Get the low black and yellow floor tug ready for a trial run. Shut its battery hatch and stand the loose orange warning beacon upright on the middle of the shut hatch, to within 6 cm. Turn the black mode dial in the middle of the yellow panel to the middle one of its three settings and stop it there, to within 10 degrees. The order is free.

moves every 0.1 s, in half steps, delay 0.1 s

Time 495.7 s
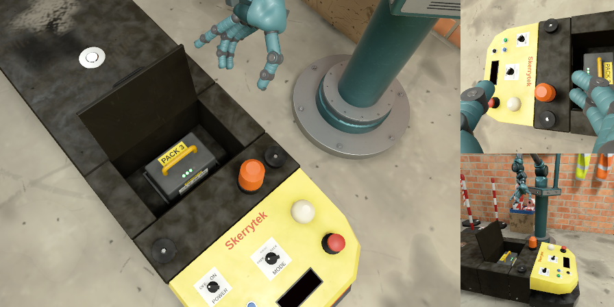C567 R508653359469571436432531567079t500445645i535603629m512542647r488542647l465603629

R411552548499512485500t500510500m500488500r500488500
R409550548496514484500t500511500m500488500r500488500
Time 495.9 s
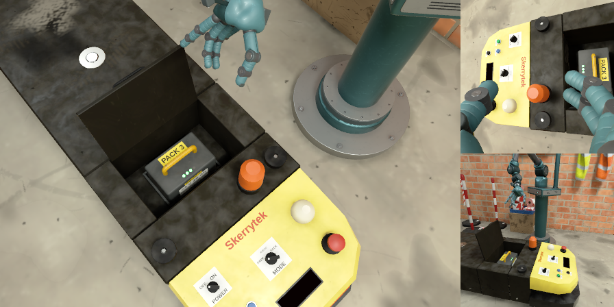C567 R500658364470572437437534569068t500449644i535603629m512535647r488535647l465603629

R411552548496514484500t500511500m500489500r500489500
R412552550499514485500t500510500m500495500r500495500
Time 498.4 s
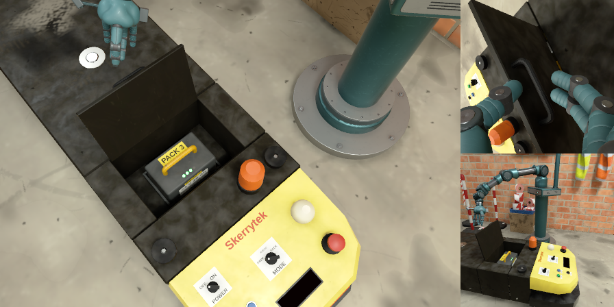C567 R432700400482579441484557581030t500474644i535602629m512523647r488523647l465602629

R526534471499500498500
R531522467496500495500
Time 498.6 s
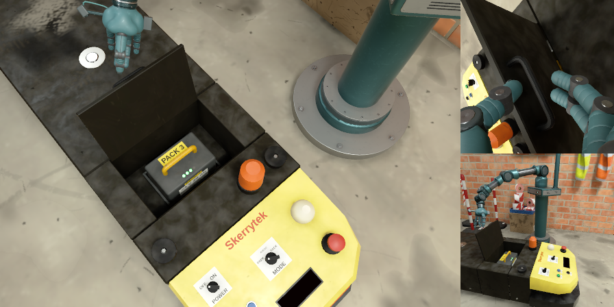C567 R434705397482579441484557581030t500474644i535602629m512523647r488523647l465602629

R533512462493500492500
R533510462490500491500
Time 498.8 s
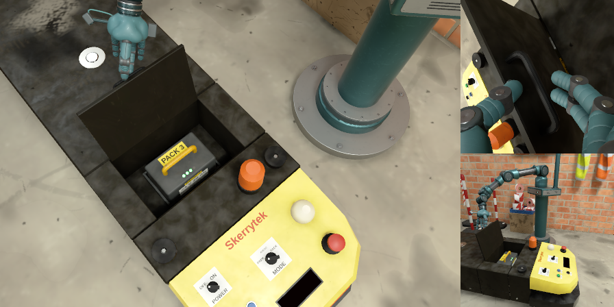C567 R437707394483578440485558580030t500475644i535602629m512523647r488523647l465602629

R529510468490500491500
R524510474491500493500
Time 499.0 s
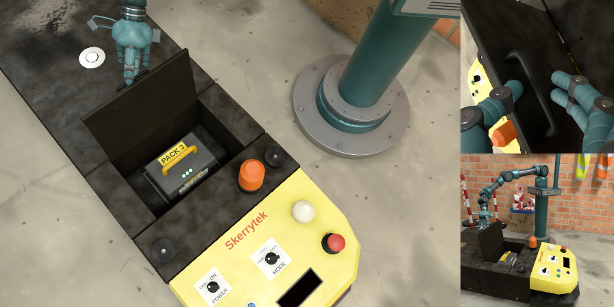C567 R440708390486577437487561578029t500475644i535602629m512523647r488523647l465602629

R520510478492500495500
R515510484494500496500
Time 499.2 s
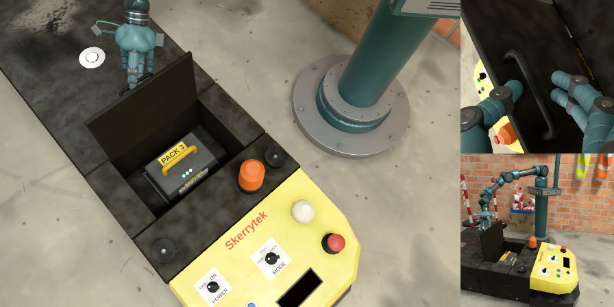C567 R443709387488575435488564576029t500475644i535602629m512523647r488523647l465602629

R509508490497500497500t500499501
hold
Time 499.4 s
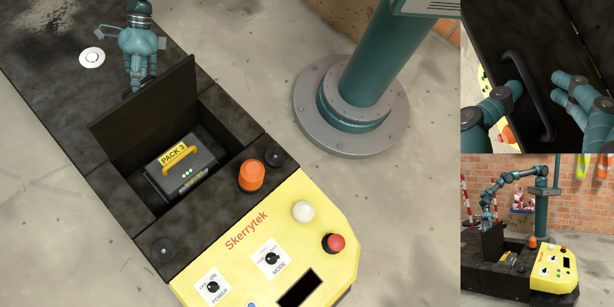C567 R444710386489574433490566575029t500475644i535602629m512523647r488523647l465602629

hold
hold
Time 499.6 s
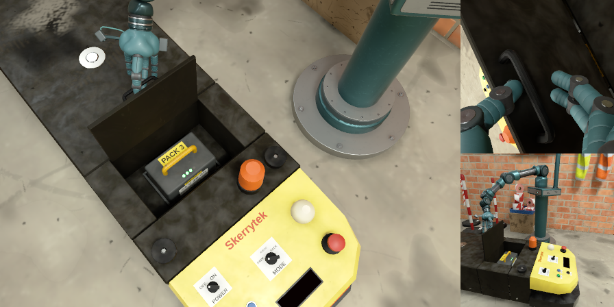C567 R445710385489573433490566574029t500475644i535602629m512523647r488523647l465602629

R501500497t500503500m500497500r500497500
R500498496t500505500m500495500r500495500
R502498495t500506500
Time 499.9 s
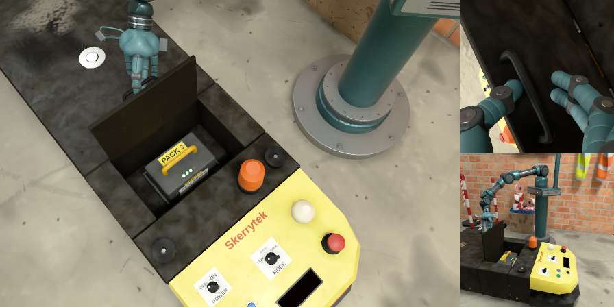C567 R445710385489573433490566574029t500475645i535602629m512522647r488522647l465602629

R502498495t500505500m500495500r500495500
R502498495t500505500m500495500r500495500
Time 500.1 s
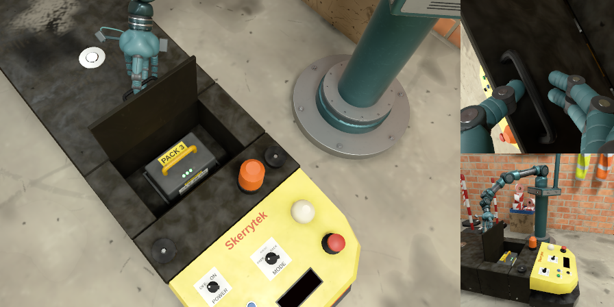C567 R445710384489573433490566574023t500478644i535602629m512519647r488519647l465602629

R502498493t500505500m500495500r500495500
R502498493t500505500m500495500r500495500
